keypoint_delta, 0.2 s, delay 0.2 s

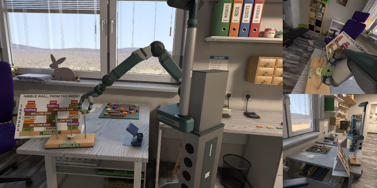R -337 370 1061, -12 93 -34, -94 0 35, 33, tips 15 22 124, 24 69 125, 6 70 125. Base. Camera 1341, 1 23 97, 100 -4 0

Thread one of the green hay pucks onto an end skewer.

R502508499483501506511500496t501516496i499493499m500491497 B500500500
